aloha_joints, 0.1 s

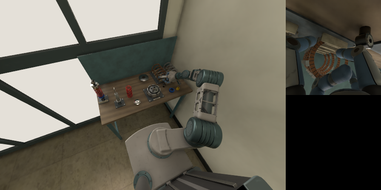R joints 107 -67 61 75 -43 10 -99, 586 -343 64, 72 27 -64, 0 92 39, 107, tips 0 -64 157, 22 0 158, 0 62 158, 24 0 98. Torso joints 573. Base. Camera 8 135 750, 54 -23 -81, -39 -92 0
[1.860, -1.167, 1.058, 1.308, -0.744, 0.175, -1.726, 0.67, 0.000, -0.064, 0.157, 0.022, 0.000, 0.158, 0.000, 0.062, 0.158, 0.024, 0.000, 0.098, 0.573, 0.000, 0.000, 0.000]

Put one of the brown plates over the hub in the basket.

[1.856, -1.165, 1.059, 1.305, -0.742, 0.175, -1.724, 0.67, 0.000, -0.064, 0.158, 0.022, 0.000, 0.158, 0.000, 0.062, 0.158, 0.023, 0.000, 0.099, 0.573, 0.000, 0.000, 0.000]
